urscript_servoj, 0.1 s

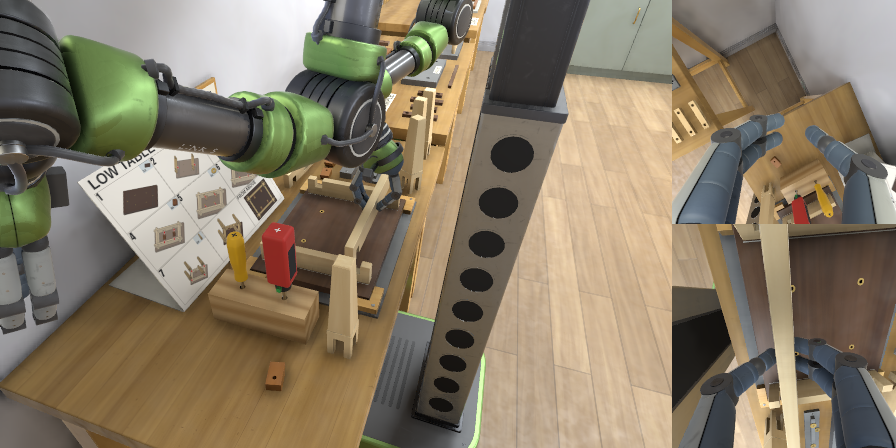R joints -70 -16 98 33 -95 70, 119 31 876, 8 -1 -100, 100 0 8, 12, tips 0 -14 145, 12 15 146, -12 15 146. L joints 73 10 110 47 -110 91, 297 627 1115, 16 20 -97, 85 -53 3, 24, tips 0 32 145, 12 -8 146, -12 -8 146. Torso joints 816. Base. Camera -54 781 1413, 26 -75 -61, -94 -33 0
servoj([-1.2267, -0.2770, 1.7173, 0.5752, -1.6651, 1.2147]) # right
rq_move(230) # right
set_thumb([0.000, -0.014, 0.145]) # right
set_index([0.012, 0.015, 0.146]) # right
set_middle([-0.012, 0.015, 0.146]) # right
servoj([1.2745, 0.1664, 1.9209, 0.8287, -1.9247, 1.5840]) # left
rq_move(207) # left
set_thumb([0.000, 0.032, 0.145]) # left
set_index([0.012, -0.008, 0.146]) # left
set_middle([-0.012, -0.008, 0.146]) # left
set_torso([0.816])
set_base([0.000, 0.000, 0.0000])

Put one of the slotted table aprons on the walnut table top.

servoj([-1.2469, -0.2631, 1.6857, 0.5886, -1.6347, 1.2197]) # right
rq_move(255) # right
set_thumb([0.000, 0.004, 0.137]) # right
set_index([0.012, 0.002, 0.141]) # right
set_middle([-0.012, -0.001, 0.140]) # right
servoj([1.2743, 0.1655, 1.9225, 0.8290, -1.9248, 1.5845]) # left
rq_move(208) # left
set_index([0.012, -0.009, 0.147]) # left
set_middle([-0.012, -0.009, 0.147]) # left
